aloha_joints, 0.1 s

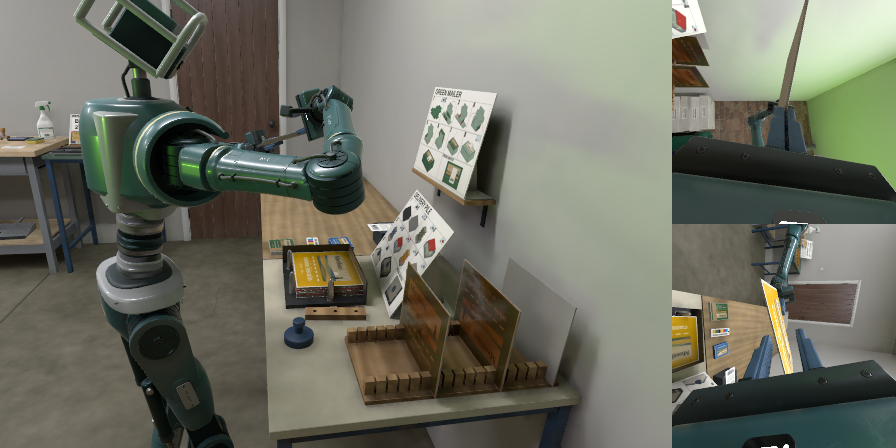R joints 89 65 -67 123 -45 42 -135, 384 -73 521, 13 94 -30, -16 32 93, 33. L joints 59 70 -74 110 24 47 -40, 443 150 438, 21 -91 34, -16 31 94, 2. Torso joints 504. Base. Camera -189 -1026 651, 56 76 -34, 81 -58 4
[1.027, 1.221, -1.296, 1.917, 0.427, 0.820, -0.698, 0.02, 1.557, 1.143, -1.177, 2.144, -0.778, 0.740, -2.356, 0.30, 0.504, 0.000, 0.000, 0.000]

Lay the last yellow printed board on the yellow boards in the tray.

[1.025, 1.221, -1.294, 1.919, 0.430, 0.822, -0.702, 0.00, 1.557, 1.145, -1.176, 2.147, -0.778, 0.738, -2.355, 0.30, 0.504, 0.000, 0.000, 0.062]
